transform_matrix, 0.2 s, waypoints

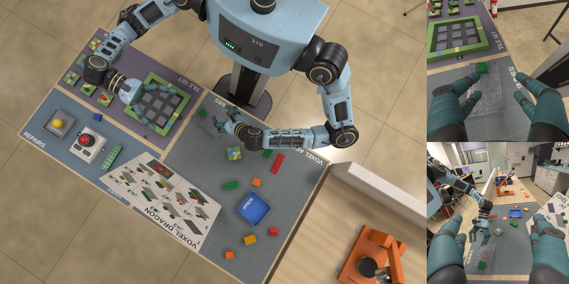R 420 -124 366, -6 95 -30, 99 2 -11, 112, tips 19 -66 131, 19 66 131, -19 66 131, -19 -66 131. L 272 20 93, -23 -71 -66, -95 31 0, 57, tips 19 37 131, 19 -37 131, -19 -37 131, -19 37 131. Base. Camera 519 135 1115, -13 -9 -99, -52 85 -1
right matrix: 0.098 0.994 -0.055 0.420 0.300 0.023 0.954 -0.124 0.949 -0.110 -0.296 0.366; gripper: 0.112; thumb: 0.019 -0.066 0.131; index: 0.019 0.066 0.131; middle: -0.019 0.066 0.131; ring: -0.019 -0.066 0.131
left matrix: -0.204 -0.950 -0.235 0.272 -0.627 0.311 -0.714 0.020 0.751 0.001 -0.660 0.093; gripper: 0.057; thumb: 0.019 0.037 0.131; index: 0.019 -0.037 0.131; middle: -0.019 -0.037 0.131; ring: -0.019 0.037 0.131
base: 0.000 0.000 0.000

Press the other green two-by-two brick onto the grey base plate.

right matrix: 0.097 0.994 -0.055 0.419 0.301 0.023 0.953 -0.124 0.949 -0.109 -0.297 0.366
left matrix: -0.210 -0.945 -0.249 0.256 -0.621 0.326 -0.713 0.095 0.755 0.005 -0.655 0.092; middle: -0.019 -0.038 0.131
